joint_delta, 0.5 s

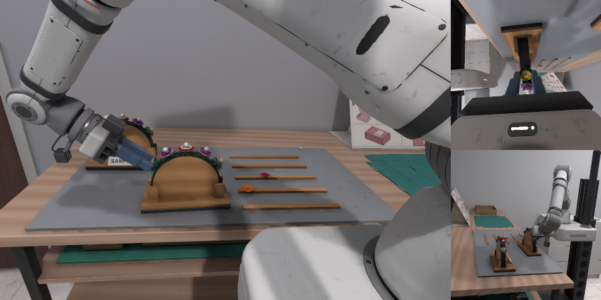R joints -61 56 78 -27 94 -22, 390 382 116, 6 -81 -59, 100 7 1, 24. Torso joints 538. Base. Camera -102 277 367, 91 -12 -41, -10 -99 5

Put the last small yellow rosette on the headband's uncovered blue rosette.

R500500500500500500505
